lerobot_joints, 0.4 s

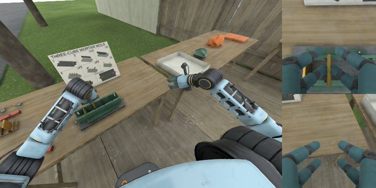R joints -30 58 36 133 58 -61 105, 471 -371 176, 76 11 -64, 14 -99 0, 30, tips 19 -23 131, 19 23 132, -19 23 131, -19 -23 131. L joints 47 22 -48 103 19 -102 151, 568 129 125, 55 15 -82, 26 -97 0, 19, tips 19 18 131, 19 -17 131, -19 -10 129, -19 10 129. Torso joints 703. Base. Camera 125 -29 562, 62 -24 -75, -36 -93 0
{"right_j1.pos": -30.4, "right_j2.pos": 57.8, "right_j3.pos": 36.2, "right_j4.pos": 133.2, "right_j5.pos": 58.3, "right_j6.pos": -60.6, "right_j7.pos": 104.8, "right_grip.pos": 27, "right_thumb_x.pos": 18.6, "right_thumb_y.pos": -22.8, "right_thumb_z.pos": 131.0, "right_index_x.pos": 18.6, "right_index_y.pos": 23.2, "right_index_z.pos": 131.6, "right_middle_x.pos": -18.6, "right_middle_y.pos": 23.3, "right_middle_z.pos": 131.3, "right_ring_x.pos": -18.6, "right_ring_y.pos": -23.2, "right_ring_z.pos": 130.8, "left_j1.pos": 47.4, "left_j2.pos": 22.2, "left_j3.pos": -48.0, "left_j4.pos": 103.3, "left_j5.pos": 19.2, "left_j6.pos": -101.9, "left_j7.pos": 150.9, "left_grip.pos": 17, "left_thumb_x.pos": 18.6, "left_thumb_y.pos": 17.6, "left_thumb_z.pos": 130.7, "left_index_x.pos": 18.6, "left_index_y.pos": -17.5, "left_index_z.pos": 130.8, "left_middle_x.pos": -18.6, "left_middle_y.pos": -9.6, "left_middle_z.pos": 128.6, "left_ring_x.pos": -18.6, "left_ring_y.pos": 9.6, "left_ring_z.pos": 128.8, "t1.pos": 703.1, "forward.pos": 0.0, "left.pos": 0.0, "turn_left.pos": 0.0}

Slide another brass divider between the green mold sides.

{"right_j1.pos": -30.2, "right_j2.pos": 58.0, "right_j3.pos": 36.0, "right_j4.pos": 133.0, "right_j5.pos": 58.2, "right_j6.pos": -60.5, "right_j7.pos": 105.0, "right_grip.pos": 27, "right_thumb_x.pos": 18.6, "right_thumb_y.pos": -22.8, "right_thumb_z.pos": 131.0, "right_index_x.pos": 18.6, "right_index_y.pos": 24.1, "right_index_z.pos": 131.5, "right_middle_x.pos": -18.6, "right_middle_y.pos": 24.3, "right_middle_z.pos": 131.2, "right_ring_x.pos": -18.6, "right_ring_y.pos": -24.2, "right_ring_z.pos": 130.8, "left_j1.pos": 44.5, "left_j2.pos": 23.5, "left_j3.pos": -50.0, "left_j4.pos": 104.7, "left_j5.pos": 15.3, "left_j6.pos": -98.6, "left_j7.pos": 152.8, "left_grip.pos": 17, "left_thumb_x.pos": 18.6, "left_thumb_y.pos": 16.8, "left_thumb_z.pos": 130.3, "left_index_x.pos": 18.6, "left_index_y.pos": -17.2, "left_index_z.pos": 130.6, "left_middle_x.pos": -18.6, "left_middle_y.pos": 1.7, "left_middle_z.pos": 122.9, "left_ring_x.pos": -18.6, "left_ring_y.pos": -1.8, "left_ring_z.pos": 123.1, "t1.pos": 703.1, "forward.pos": 0.0, "left.pos": 0.2, "turn_left.pos": 0.0}
